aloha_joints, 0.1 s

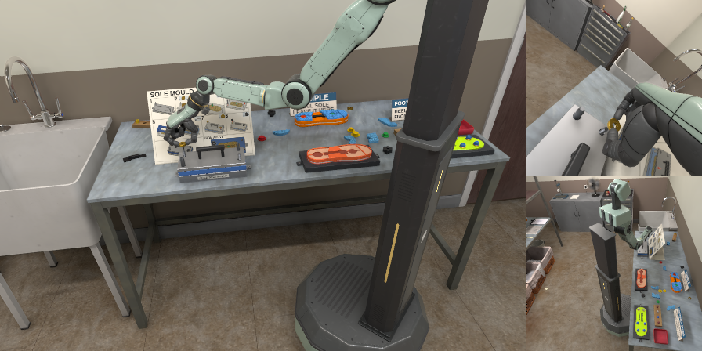R joints -18 29 66 18 -61 -30, 701 283 111, 1 1 -100, 72 70 2, 11, tips 22 35 128, 24 76 130, 8 54 76, -13 51 67. Torso joints 790. Base. Camera -354 1068 825, 53 -63 -57, -79 -62 -4
[-0.322, 0.505, 1.150, 0.310, -1.064, -0.521, 0.10, 0.022, 0.035, 0.128, 0.024, 0.076, 0.130, 0.008, 0.054, 0.076, -0.013, 0.051, 0.067, 0.790, 0.000, 0.000, 0.000]

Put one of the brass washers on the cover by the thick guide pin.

[-0.322, 0.511, 1.132, 0.312, -1.065, -0.521, 0.00, 0.023, 0.039, 0.127, 0.025, 0.071, 0.128, 0.008, 0.054, 0.076, -0.013, 0.051, 0.067, 0.790, 0.000, 0.000, 0.000]
